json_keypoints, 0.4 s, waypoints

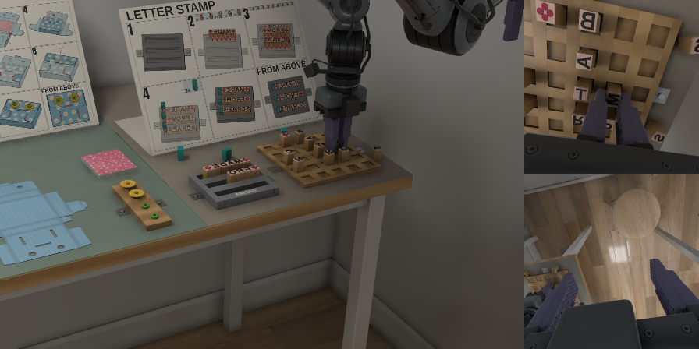R 617 -31 317, 0 0 -100, 0 -100 0, 94. L 428 254 35, 0 0 -100, 100 0 0, 17. Base. Camera -544 -1035 794, 47 75 -46, 86 -50 5
{"right": {"points": [617.1, -31.1, 436.7, 617.1, 25.8, 316.7, 617.1, -88.2, 316.8]}, "left": {"points": [428.7, 253.8, 154.8, 446.9, 254.1, 34.8, 410.1, 254.2, 34.8]}, "base": [0.0, 0.0, 0.000]}

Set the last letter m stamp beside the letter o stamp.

{"left": {"points": [428.5, 253.9, 161.0, 442.4, 254.1, 41.0, 414.6, 254.1, 41.0]}, "base": [-0.4, 0.1, 0.000]}
